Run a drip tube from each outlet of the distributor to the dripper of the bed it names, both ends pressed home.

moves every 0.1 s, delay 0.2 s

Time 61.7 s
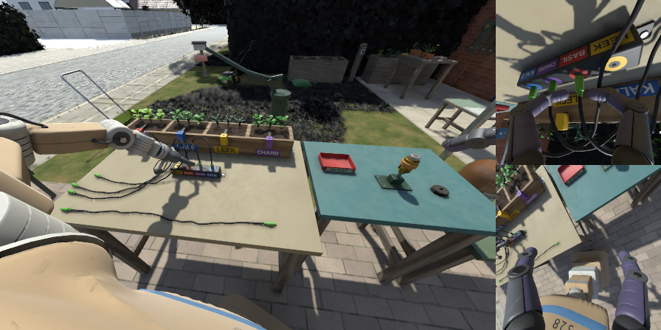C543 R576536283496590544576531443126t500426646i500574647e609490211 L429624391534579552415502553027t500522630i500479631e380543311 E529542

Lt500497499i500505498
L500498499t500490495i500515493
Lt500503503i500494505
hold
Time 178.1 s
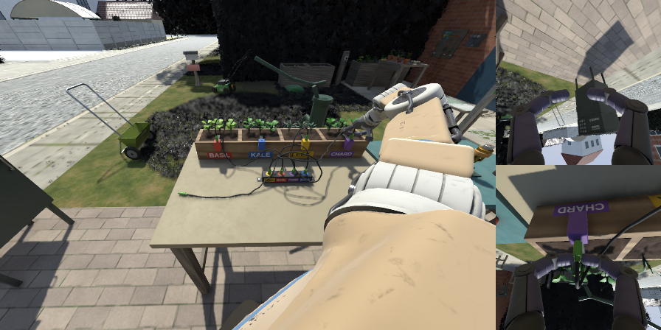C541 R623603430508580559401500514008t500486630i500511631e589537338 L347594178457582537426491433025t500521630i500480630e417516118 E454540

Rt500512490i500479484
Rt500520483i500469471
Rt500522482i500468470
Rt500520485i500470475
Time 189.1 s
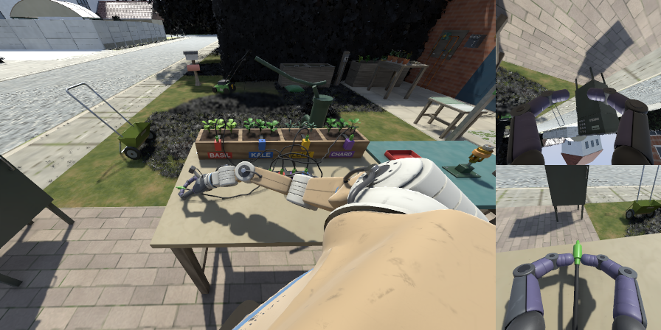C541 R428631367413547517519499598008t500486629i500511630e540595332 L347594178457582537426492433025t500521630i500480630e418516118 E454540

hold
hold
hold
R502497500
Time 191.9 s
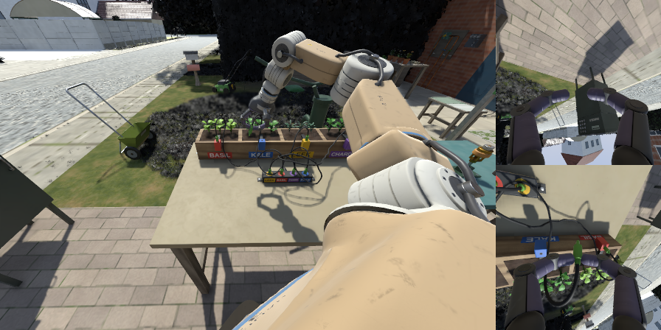C541 R504584411468591527407476472008t500487630i500511631e558523350 L347594177457582537426492433025t500521630i500480630e418516118 E454540

R521528535518483488500
R515530528514487491500
R509525517508492495500
R504518508
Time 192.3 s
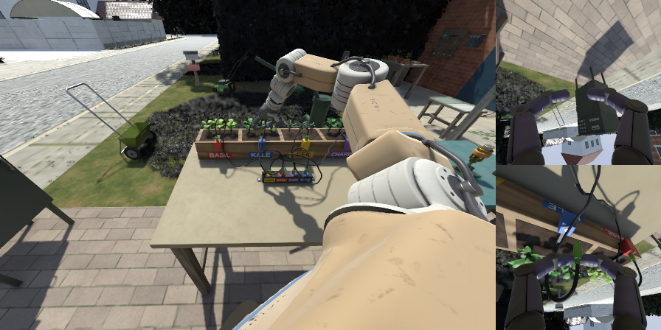C541 R512594424474588539414497450008t500487630i500511631e559528351 L347594177457582537426492433025t500521630i500480630e418516118 E454540

R501509502t500521483i500467470
Rt500519486i500470475
Rt500515490i500474481
Rt500512492i500479485
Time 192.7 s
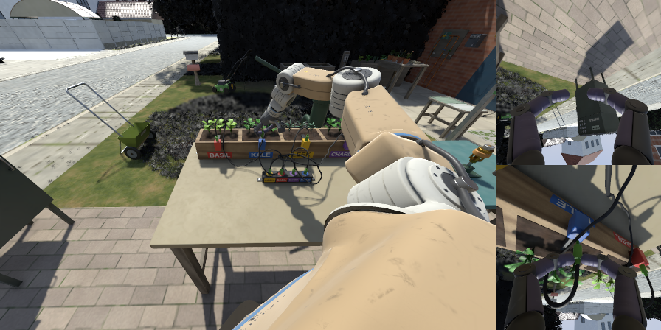C541 R513599427474588540415499447008t500487630i500511631e558531352 L347594177457582537426491433025t500521630i500480630e418516118 E454540

Rt500511493i500481487
hold
hold
R500498498
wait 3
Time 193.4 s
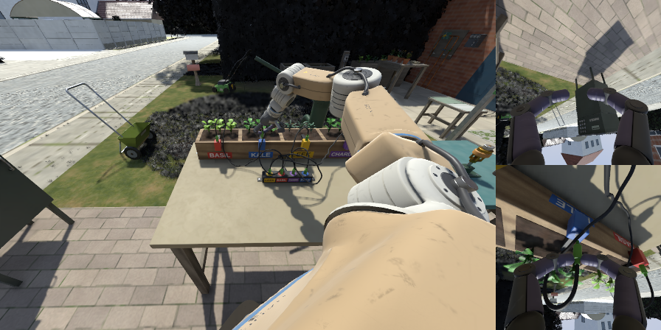C541 R513599426474588541415499447008t500486630i500511631e559531352 L347594177457582537426491433025t500521630i500480630e418516118 E454540

R501500499
R501502498
R502503498
R501503499
R501504499
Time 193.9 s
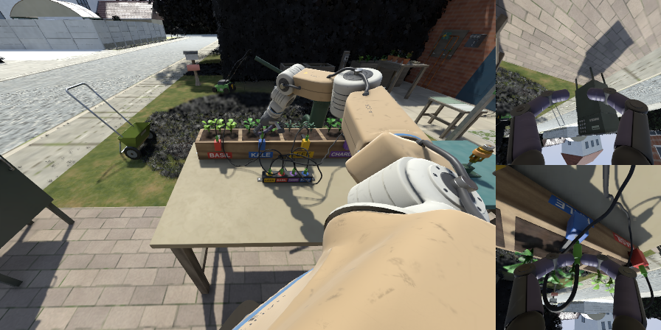C541 R513600426474588541415500447008t500486630i500511631e559531352 L347594177457582537426492433025t500521630i500480630e418516118 E454540

R501505499
hold
hold
hold
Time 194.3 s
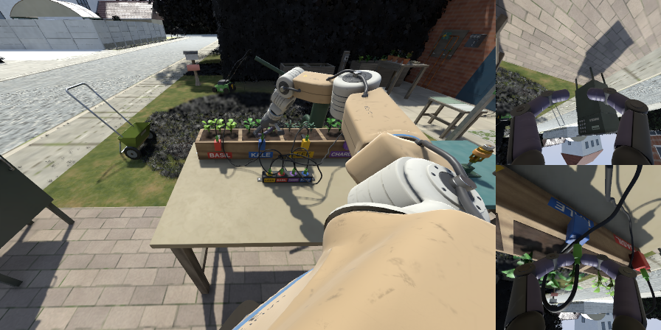C541 R513602426474588541415500447008t500486630i500511631e559532352 L347594177457582537426491433025t500521630i500480630e418516118 E454540

R500501499
R500503499
R501504499t500512493i500479485
R501505499t500515491i500476482
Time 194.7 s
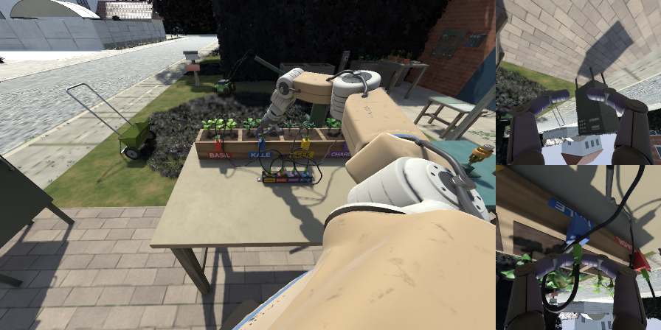C541 R513603427474588541415500447008t500486629i500511631e559532352 L347594178457582537426492433025t500521630i500480630e418516118 E454540

R501506499t500517489i500473479
R502506499t500519487i500471475
R502505499t500521485i500468472
Rt500523483i500466468
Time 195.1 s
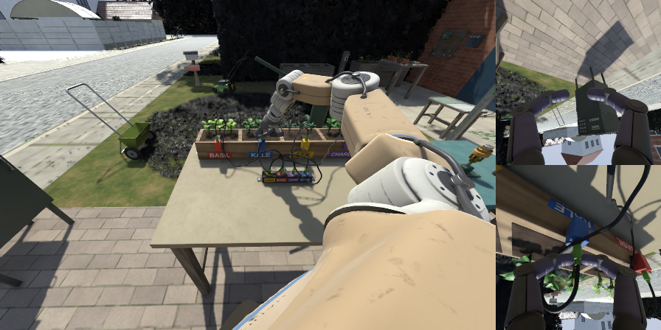C541 R513604427474588541415500447008t500486629i500511630e559533352 L347594178457582537426492433025t500521630i500480630e418516119 E454540

hold
hold
hold
hold
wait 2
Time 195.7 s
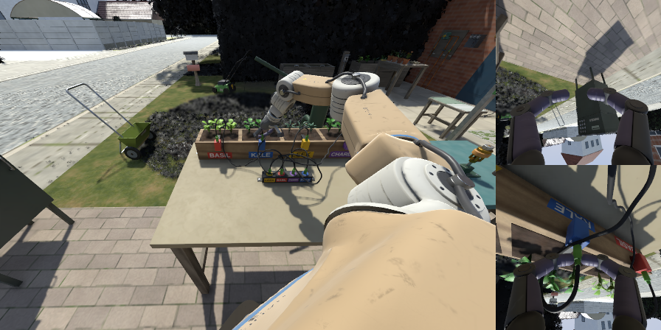C541 R513604427474588541415500447008t500486629i500511630e559533352 L347594178457582537426492433025t500521630i500480630e418516119 E454540

hold
hold
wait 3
Rt500524482
hold
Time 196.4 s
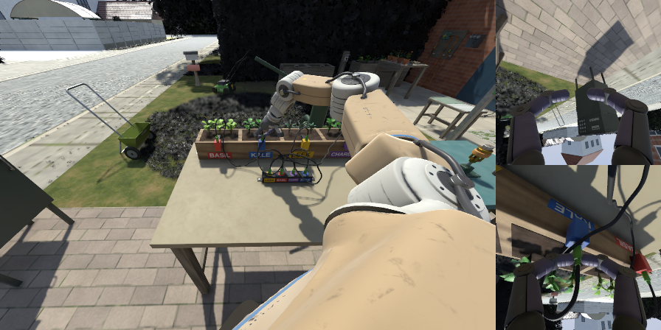C541 R513604427474588541415500447008t500486630i500511630e559533352 L347594178457582537426492433025t500521630i500480630e418516119 E454540

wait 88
R501504499
R501506499
R502508499
R502509499
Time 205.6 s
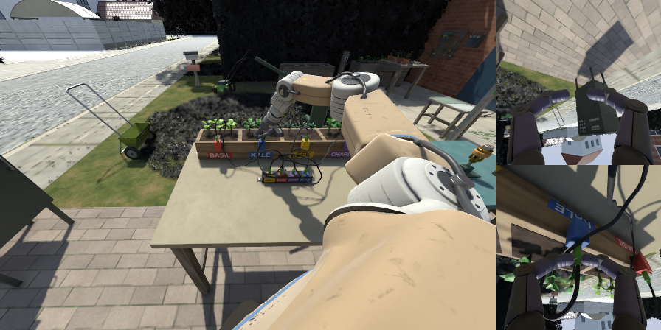C541 R513604427474587541415500447008t500486630i500511630e559533352 L347594178457582537426492433025t500521630i500480630e418516119 E454540

R503510500
R503510500
R503510499
R503509499
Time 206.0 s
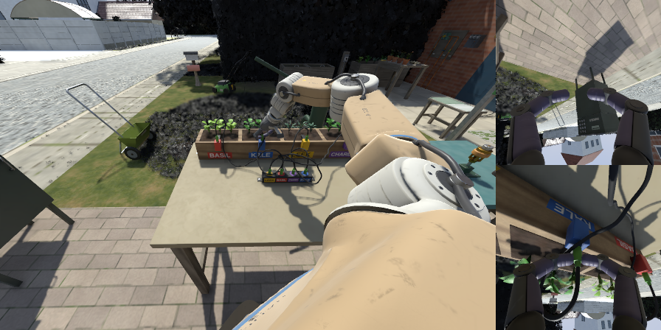C541 R513606427474587541415500447008t500486630i500511630e559534353 L347594178457582537426492433025t500521630i500480630e417516119 E454540

hold
hold
hold
R502503499
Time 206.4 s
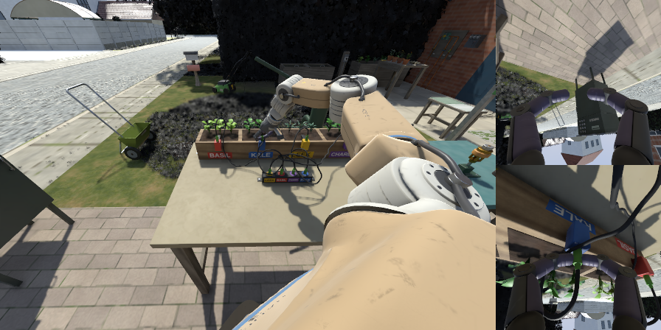C541 R513607427474587541415499447008t500486630i500511630e559535353 L347594178457582537426492433025t500521630i500480630e418516119 E454540

R501500498
R500498498
R500496498
hold
hold
